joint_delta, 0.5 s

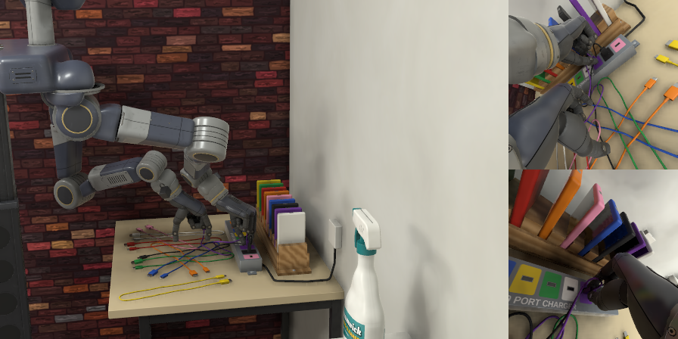R joints 7 74 -118 77 39 -83 120, 526 -75 54, 7 -14 -99, 86 -50 13, 0, tips 10 41 124, 16 56 126, 7 45 63, -10 43 56, -22 42 51. L joints -6 6 -41 102 -20 -82 36, 389 -1 57, -4 8 -100, -99 14 5, 51, tips 15 -2 125, 15 -91 125, 6 -44 74, -10 -40 66, -21 -39 60. Torso joints 645. Base. Camera -72 -1752 739, 34 91 -26, 94 -35 -1

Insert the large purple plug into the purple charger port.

R518488495505485527508500t508529487i506468483m500500500r500500500l501499500 L500504500498503498500499t500500500i500500500m500500500r500499500l500500500 T499 B500500500
